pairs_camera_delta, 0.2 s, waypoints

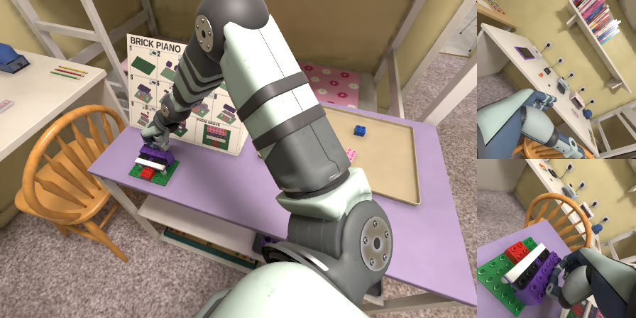R -244 -33 685, 0 60 80, -95 -26 19, 0, tips 14 33 90, 16 42 91, 6 36 57, -9 35 50. L -506 168 287, -16 -84 52, 94 -28 -18, 81, tips 13 10 103, 18 -89 104, 3 -89 105, -11 -90 102. Base. Head -47 53. Camera 589, 0 -60 -80

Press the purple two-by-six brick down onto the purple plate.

R: position x=+0 y=+8 z=+10 rotation rx=-0.1 ry=+0.0 rz=-0.1 thumb thumb_x=+1 thumb_y=+1 thumb_z=+0 index index_x=+0 index_y=-1 index_z=+0 middle middle_x=+0 middle_y=+0 middle_z=+0 ring ring_x=+0 ring_y=+0 ring_z=+0 | L: position x=-1 y=+0 z=+0 | base forward=+0 left=+0 turn_left=+0.0 | head pan=+0.2 tilt=+0.0
